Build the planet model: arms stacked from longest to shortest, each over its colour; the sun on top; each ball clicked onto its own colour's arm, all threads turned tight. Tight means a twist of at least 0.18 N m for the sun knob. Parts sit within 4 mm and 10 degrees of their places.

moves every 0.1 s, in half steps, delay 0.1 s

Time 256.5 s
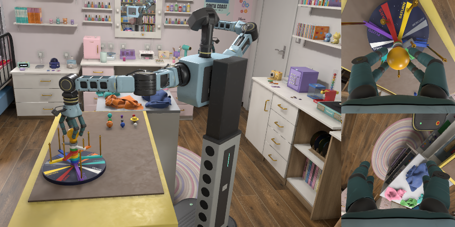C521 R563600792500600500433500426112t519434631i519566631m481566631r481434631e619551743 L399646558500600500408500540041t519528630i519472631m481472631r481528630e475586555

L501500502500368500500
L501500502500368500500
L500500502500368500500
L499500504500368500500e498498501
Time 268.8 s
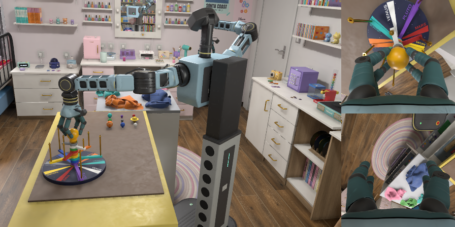C521 R563600792500600500433500426112t519434631i519566631m481566631r481434631e619551743 L399646558501600499427500432027t519522630i519478631m481477631r481522630e475585556

L501498504500632500500
L501498504500630502500
L501498502500630502500e500506498
L501498502500632500500
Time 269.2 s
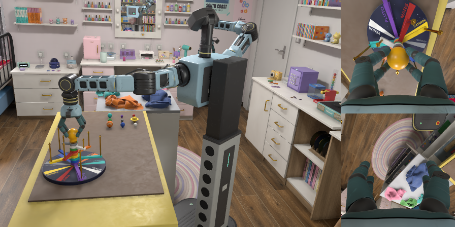C521 R563600792500600500433500426112t519434631i519566631m481566631r481434631e619551743 L399646558500600500400500505027t519522630i519478631m481477631r481522630e475585555

L501498502500632500500
L501498504500632500500e502510499
L501498504500632500500
L501498504500632500500
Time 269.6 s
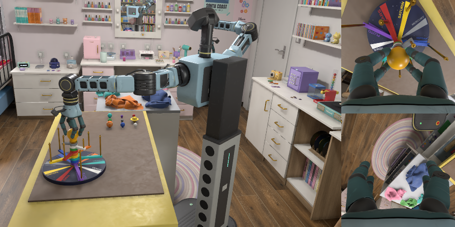C521 R563600792500600500433500426112t519434631i519566631m481566631r481434631e619551743 L399646558500600500434500575027t519522630i519478631m481477631r481522630e475587555

L501498502500632500500
L501498502500630500500e502510499
L501498502500632500500
L501498502500632500500
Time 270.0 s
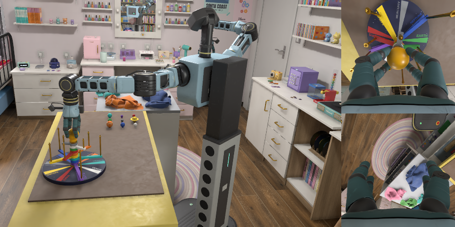C521 R563600792500600500433500426112t519434631i519566631m481566631r481434631e619551743 L399646558500600500509500600027t519522630i519478631m481477631r481522630e476588555

L501498502500632500500
L501498502500632500500
L501498502500632500500e498510500
L501498502500628500500
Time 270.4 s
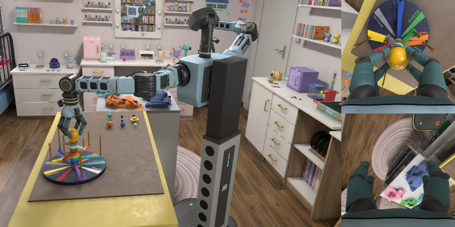C521 R563600792500600500433500426112t519434631i519566631m481566631r481434631e619551743 L399647558500600500578500563027t519522630i519478631m481477631r481522630e476588555

L501498504500594500500
L501498504500552500500
hold
Lt499492498i500514495m500513496r500488496
